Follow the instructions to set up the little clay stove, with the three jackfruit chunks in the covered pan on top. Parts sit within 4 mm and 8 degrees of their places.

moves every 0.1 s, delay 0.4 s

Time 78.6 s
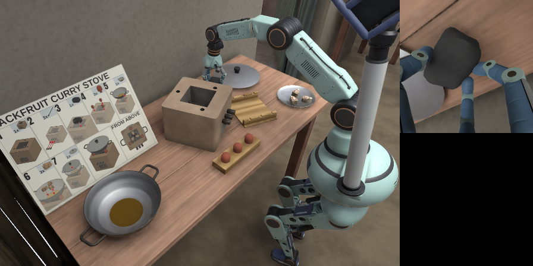C543 R512711574493600502404493528043t500444647i512511645m487510644e578624516

R492461468i498486495m501490497
R492461469499501499500
R492461468
R491463467
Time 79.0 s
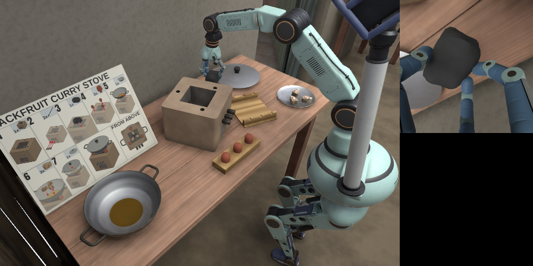C543 R509693561493600503405492529043t500444647i512510645m486509644e581613507

R491467464500501500500t500518498i498486496m500490497
R489474460
R488480456
R487488454499501500500
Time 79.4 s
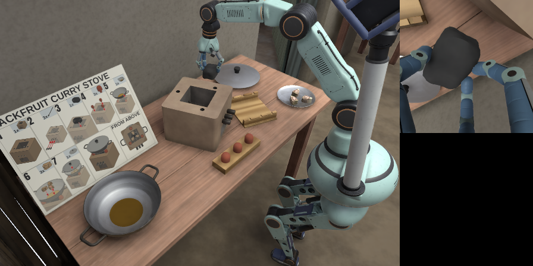C543 R505676546493600502405493530043t500443647i512510644m486509644e583606499

R487495452
R486499451499501500500
R487502453
R488505458
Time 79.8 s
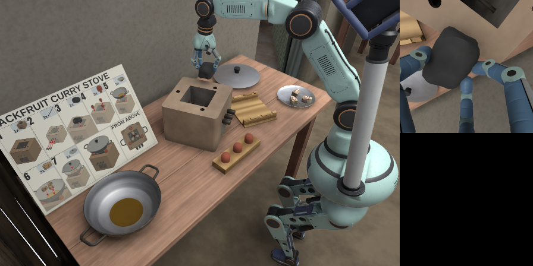C543 R501668530493600503405493531044t500442646i513509645m486508644e584603492

R490507466500501500500
R493509478
R497509489
R499505496
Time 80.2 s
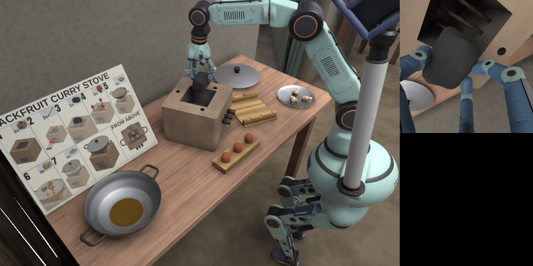C543 R495668509493600503406493533044t500442646i513509645m486508644e583601485

hold
hold
R500506502
R500514503
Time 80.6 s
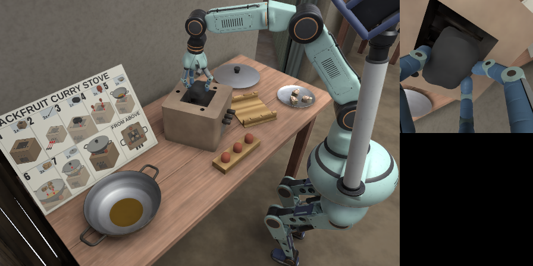C543 R492672501493600503406493534044t500442646i513509645m486508644e581601481

R500519502
R500521501
R500523500
R500522500
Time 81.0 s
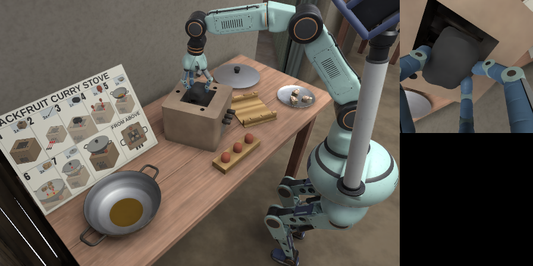C543 R492675501493600503406493534044t500442646i513509645m486508644e581602481

R500518500
R501513500
R500506500
R500502500
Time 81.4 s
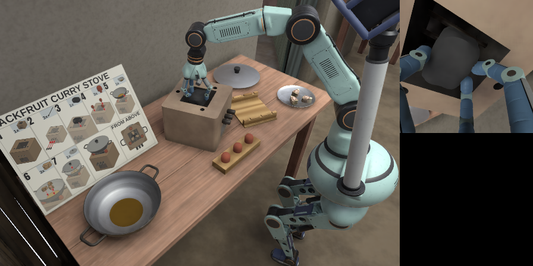C543 R492685502493600503406493533044t500442646i513509645m486508644e579603482

hold
hold
hold
R500501500
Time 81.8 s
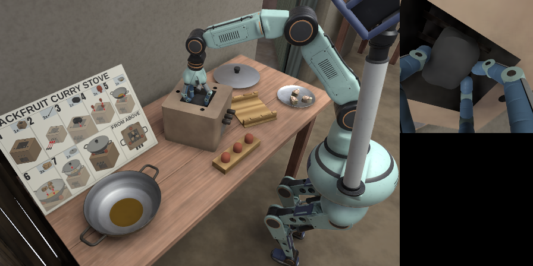C543 R492689502493600503406493533044t500442646i513509645m486508644e579604482

R500503500i499488496m500491498
R500504500
R500503500
R501503500
R501504500
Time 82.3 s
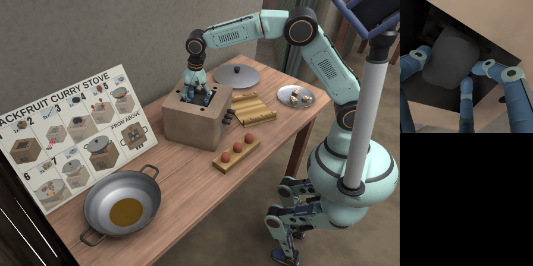C543 R492690502493600503406493533044t500442646i513509645m486508644e578604482

R500502500
R500499500
hold
hold
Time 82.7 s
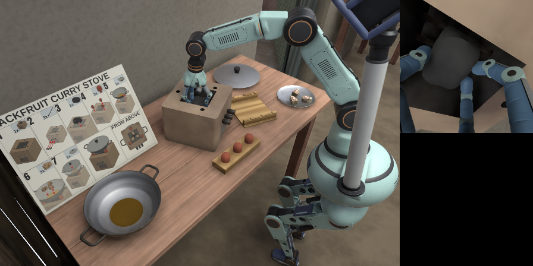C543 R492692502493600503406493533044t500442646i513509645m486508644e578604482

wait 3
Rt500517499i497490497m501493499
Rt500508500i499495499m500496500
R500499500t500499500i501500500m499500500
R500497500t500498500i502501500m498501500
R501493500
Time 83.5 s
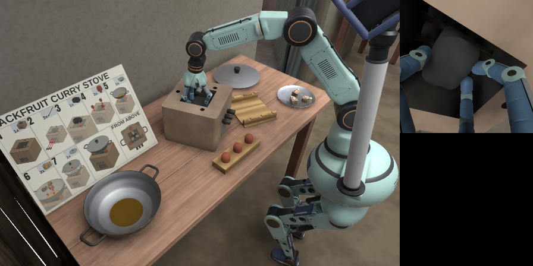C543 R492692502493600503406493533044t500442646i513509644m486508644e578604482

R502486499t500499500
R502481499t500501500i507503500m493504501
R502477499t500505500i518510501m482510501
R502475499t500509501i518510502m482510502
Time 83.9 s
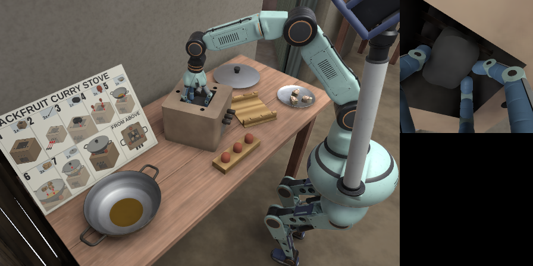C543 R492691502493600503406493533047t500441646i514510645m486509644e578604482

R501478499t500511500i514507501
R501485500t500511500m493504501
R500493500t500510500i504501500
Rt500508500i502501500
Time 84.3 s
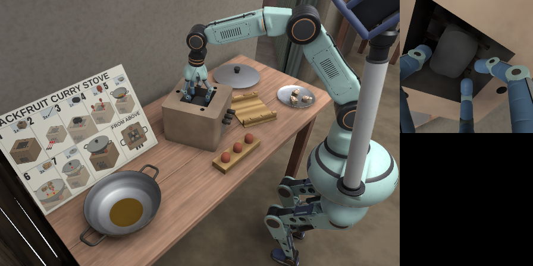C543 R493683501493600503406493533055t500442646i520513645m479513645e580602482

R500500500
Rm499500500
hold
R500499500
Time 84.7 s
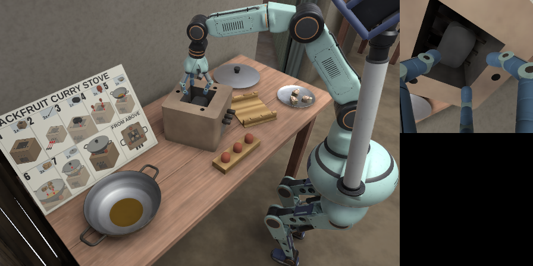C543 R493676501493600503406493534066t500456647i534520646m466520647e582601481

hold
R500499500
hold
hold
hold
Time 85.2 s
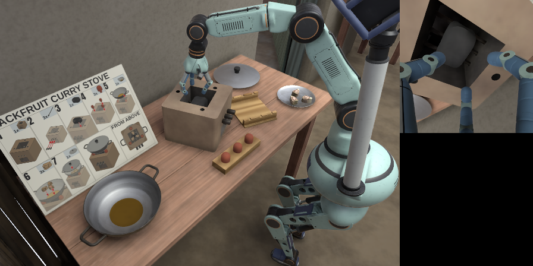C543 R493676501493600503406493534065t500459647i535520646m465520647e582601481

B496502500
B486509500
B473517500
B462524500
B456526501
B458525501
